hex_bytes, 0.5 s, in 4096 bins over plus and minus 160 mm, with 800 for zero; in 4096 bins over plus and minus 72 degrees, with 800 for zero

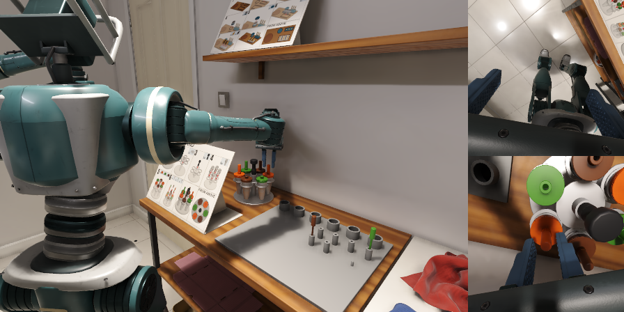R 147 355 1083, -1 100 0, -94 -1 33, 27. L -528 122 908, 0 100 0, 100 0 -8, 110. Base. Camera 511, 0 28 96, 100 1 0

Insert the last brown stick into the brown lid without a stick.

AB36406B68057FC6BFC0C800800800800800800000800800800
